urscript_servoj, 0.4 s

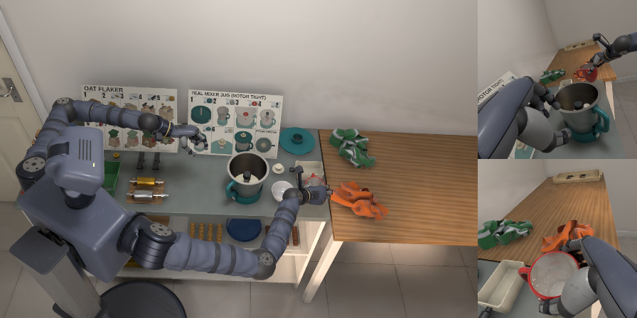R joints 49 55 -54 69 26 -39 111, 717 -493 135, 64 28 -72, 43 -90 3, 77, tips 14 3 124, 21 94 125, 5 96 125, -12 91 121, -27 91 108. L joints 82 36 -87 108 -121 30 -127, 535 -59 272, 3 -53 -85, -74 56 -37, 20, tips 15 -22 124, 15 -72 125, 6 -43 74, -10 -40 66, -21 -39 60. Torso joints 792. Base. Camera -274 -640 1460, 56 28 -78, 50 -86 5
servoj([0.8552, 0.9569, -0.9482, 1.2095, 0.4461, -0.6743, 1.9459]) # right
rq_move(51) # right
set_thumb([0.014, 0.003, 0.124]) # right
set_index([0.021, 0.094, 0.125]) # right
set_middle([0.005, 0.096, 0.125]) # right
set_ring([-0.012, 0.091, 0.121]) # right
set_little([-0.027, 0.091, 0.108]) # right
servoj([1.4320, 0.6243, -1.5234, 1.8818, -2.1138, 0.5203, -2.2243]) # left
rq_move(201) # left
set_thumb([0.015, -0.022, 0.124]) # left
set_index([0.015, -0.072, 0.125]) # left
set_middle([0.006, -0.043, 0.074]) # left
set_ring([-0.010, -0.040, 0.066]) # left
set_little([-0.021, -0.039, 0.060]) # left
set_torso([0.792])
set_base([0.000, 0.000, 0.0000])

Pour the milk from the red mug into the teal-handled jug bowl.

servoj([0.8180, 0.8749, -0.9507, 1.0747, 0.3485, -0.6309, 2.0719]) # right
rq_move(90) # right
set_thumb([0.019, 0.057, 0.111]) # right
set_index([0.020, 0.062, 0.123]) # right
set_middle([0.004, 0.080, 0.124]) # right
set_ring([-0.011, 0.083, 0.122]) # right
set_little([-0.028, 0.092, 0.108]) # right
servoj([1.4317, 0.6259, -1.5225, 1.8850, -2.1156, 0.5209, -2.2227]) # left
set_middle([0.006, -0.044, 0.074]) # left
set_little([-0.022, -0.039, 0.060]) # left
set_base([0.000, 0.000, -0.0001])
